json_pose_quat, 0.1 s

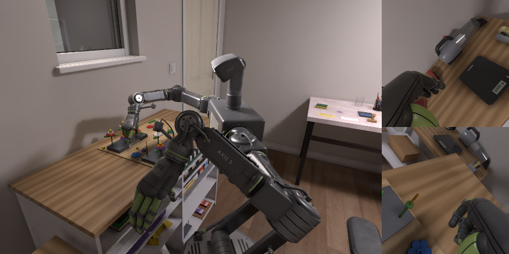R 479 -197 102, 0 0 -100, 24 97 0, 30, tips 16 16 107, 16 78 107, 6 44 74, -10 40 66, -21 39 60. L 336 455 236, 0 0 -100, -77 -64 0, 96, tips 15 12 123, 21 -106 124, 4 -106 125, -13 -107 122, -28 -104 102. Base. Camera 297 882 637, -10 -91 -40, -99 10 1
{"right": {"position": [0.479, -0.197, 0.102], "rotation": [0.001, -0.123, -0.992, -0.001], "gripper": 0.030, "thumb": [0.016, 0.016, 0.107], "index": [0.016, 0.078, 0.107], "middle": [0.006, 0.044, 0.074], "ring": [-0.010, 0.040, 0.066], "little": [-0.021, 0.039, 0.060]}, "left": {"position": [0.336, 0.455, 0.236], "rotation": [0.001, -0.906, 0.424, 0.000], "gripper": 0.096, "thumb": [0.015, 0.012, 0.123], "index": [0.021, -0.106, 0.124], "middle": [0.004, -0.106, 0.125], "ring": [-0.013, -0.107, 0.122], "little": [-0.028, -0.104, 0.102]}, "base": [0.000, 0.000, 0.000]}

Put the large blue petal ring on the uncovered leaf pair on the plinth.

{"right": {"position": [0.479, -0.198, 0.082], "rotation": [0.002, -0.045, -0.999, -0.001], "thumb": [0.016, 0.016, 0.108], "index": [0.016, 0.078, 0.108], "ring": [-0.010, 0.040, 0.065]}}
